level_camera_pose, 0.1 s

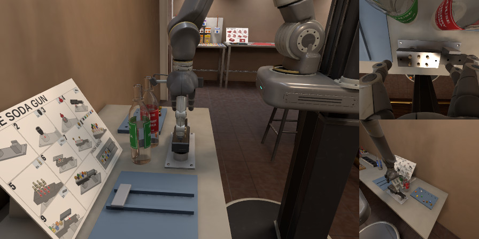R 13 318 744, 1 100 1, 5 -1 100, 140, tips 0 -83 176, 30 115 165, 0 81 178, -30 117 163. Base. Camera 451, 1 39 92, 100 -2 0
R503580436501600501505499600140t500500500i500500500m500500500r500500500 B500500500

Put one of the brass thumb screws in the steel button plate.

Ri500505497r500507494
